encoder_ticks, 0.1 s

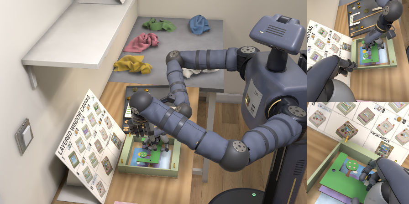R joints 83 25 -105 113 35 -79 120, 515 -17 57, 9 23 -97, 96 -27 3, 22, tips 16 21 107, 17 71 108, 6 45 63, -11 43 56, -22 42 51. L joints 101 37 -78 71 113 -95 -35, 561 187 311, -17 20 -97, -19 95 23, 96, tips 15 12 123, 21 -106 124, 4 -106 125, -13 -107 122, -28 -104 102. Torso joints 659. Base. Camera 653 1139 1165, -9 -81 -59, -99 13 -2
2989,2334,859,3333,2447,1149,3412,22,16,21,107,17,71,108,6,45,63,-11,43,56,-22,42,51,3196,2464,1156,2857,3335,961,1649,96,15,12,123,21,-106,124,4,-106,125,-13,-107,122,-28,-104,102,659,0,0,2048

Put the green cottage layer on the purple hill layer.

2978,2345,858,3340,2423,1164,3426,6,16,30,104,19,61,104,7,45,63,-11,43,56,-22,42,51,3196,2464,1156,2857,3335,961,1648,96,15,12,123,21,-106,124,4,-106,125,-13,-107,122,-28,-104,102,659,0,0,2048
